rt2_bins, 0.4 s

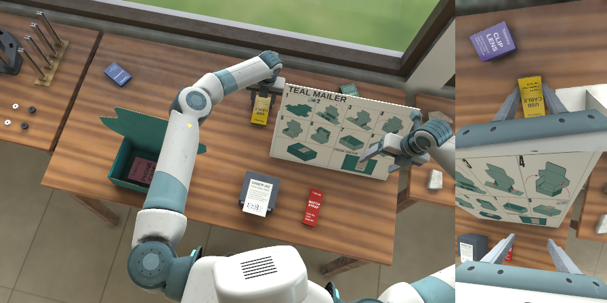R 567 -288 177, 1 21 -98, -2 -98 -21, 89. L 770 119 15, -1 0 -100, 7 -100 0, 57. Base. Camera 27 51 1368, 36 10 -93, 26 -97 0

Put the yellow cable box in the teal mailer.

0 128 128 128 128 128 128 77 111 148 201 129 127 111 162 128 128 128
